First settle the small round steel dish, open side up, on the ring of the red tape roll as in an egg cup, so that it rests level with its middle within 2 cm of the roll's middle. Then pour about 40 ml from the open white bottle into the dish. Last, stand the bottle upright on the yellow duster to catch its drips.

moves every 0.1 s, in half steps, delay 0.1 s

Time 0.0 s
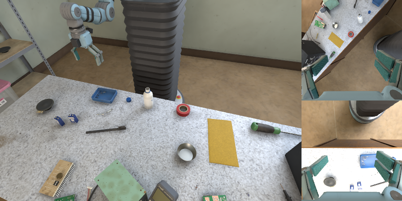C546 R422612429500600500594500467120e441573483 L558544416486593465458526587120e615476469

hold
L494502500502498504500
L470510498506492522500
L432518495515478550500
L396520489529462582500
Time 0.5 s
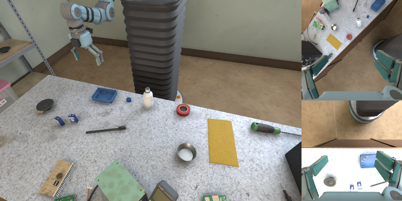C546 R422612429500600500594500467120e441573483 L554545416478592467453519586120e615477468

L372510479545444610500
L376490461561426631500
L405474431576410645500e534666476
L455472402586400649500
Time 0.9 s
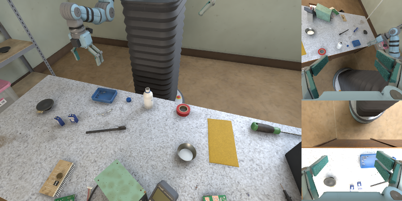C546 R422612429500600500594500467120e441573483 L530546410426561473434443549120e620494460

L521490386587400639500
L573520385581402629500
L607548405569410607500
L611560435553426581500
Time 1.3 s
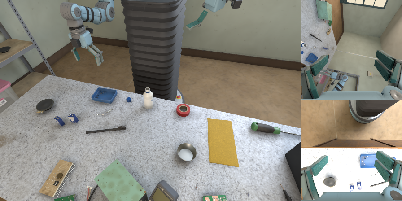C546 R422612429500600500594500467120e441572483 L536547388423509436511404473120e623528464

L588552463535446556500
L550532485518470528500
hold
L504502500
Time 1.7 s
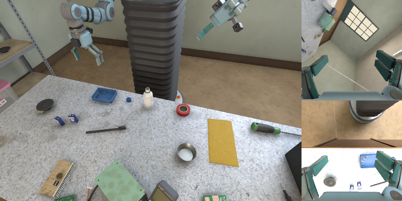C546 R422612429500600500594500467120e441572483 L551555381445502417552423464120e623540471

hold
hold
R500502502 L502500500502496504500
R502504504498500500500 L502500498506492508500
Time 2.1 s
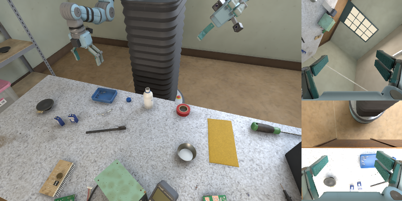C546 R422612429500600500594500467120e441572483 L551555381445503416552422464120e623539471

R502506508 L500500498512490514500
R502508510498500502500 L498500498514488516495
R504512512498500502500 L500500496514484518500
R506512512496500502500 L500500492514482518493
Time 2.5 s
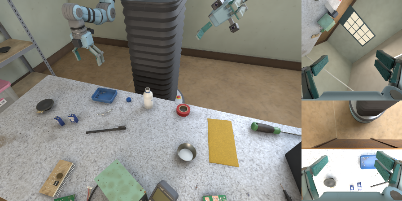C546 R422613430499600499594500467120e442574485 L551556380452504412562431463117e621544472

R506514514496500500500 L498502488516482518500
R506514516496500500500 L496504484518482518497
R506518520494500502500 L492506474522480518500
R508518524494500502500 L488510464524480516496
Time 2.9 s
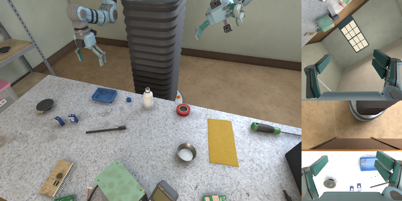C546 R424616434498600495594500467120e443577489 L551556377464510407576445465110e615556473

R508518526494500502500 L481512448526480514500
R510518528494500502500 L477512434526482516497
R510516528494500502500 L471510424528484516500
R510514528494500502500 L471508418530484516497
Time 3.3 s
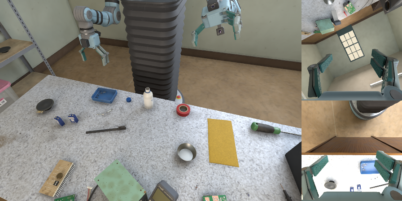C546 R426620439496599490594500467120e446582497 L547559365474523406586461467103e596572465

R510512528496500502500 L471506418530484516500
R510512528496500502500 L469506418530484516500
R510508526496500500500 L469506422530484516500
R508506522496500500500 L471504428530484514497
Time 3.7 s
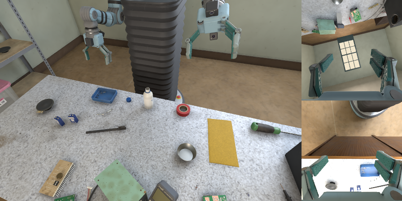C546 R428622445495599486594500467120e449585506 L540560348479540411593478469100e573572447

R506504520496500500500 L473504436532482514500
R506504518 L475504444530482512500
R506502514498500502500 L479502452528482510500
R504502512498500502500 L484502464526482506500
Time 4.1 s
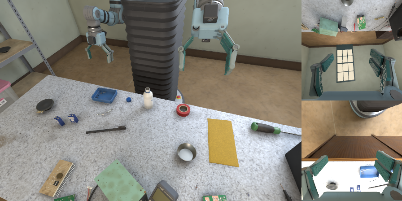C546 R429623449494598483594500467120e451587511 L533562334483557419597494476097e557560433

R504502508 L490502476520486504500
R502502506 L496500486514490502497
R502500504 L502500494
L506500498502496500500
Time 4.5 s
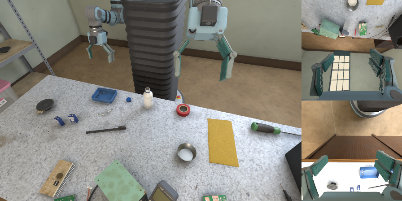C546 R429623450493598482594500467120e452588514 L530562329487567427599500483094e549548426

hold
hold
hold
hold
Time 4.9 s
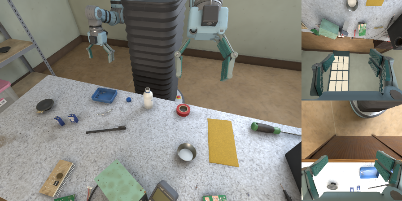C546 R430623450493598482594500467120e452588514 L531562329488567427599500484094e549547425

hold
R500504500498500500500e500506502 L500506500e498506500
R500514500e500516502 L500514500e498516500
R500524500e500526500 L500524502e498526500
R500532500e500536498 L500532500e500536500
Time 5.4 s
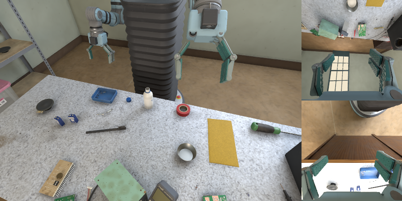C546 R430625450493598481594500467120e452589514 L531564329488567427599500484094e549549425

R500540500e500542498 L500542500e500542500
R500548500e500544500 L500548500e500546502
R500554500e502544502 L500552500e500548502
R500550500e500544502 L500550500e500546502
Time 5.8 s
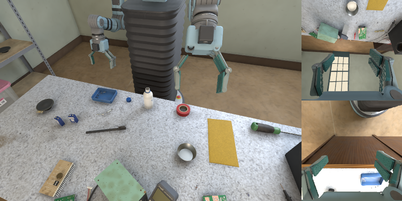C546 R430635450494598481594500467120e452597514 L531573329488567427599500484094e549557425

R500546502e500544502 L500546502e500546500
R500542502e500542500 L500540500e500542500
R500540502e500542498 L500540500e500542500
R500540500e500542498 L500540500e500542500
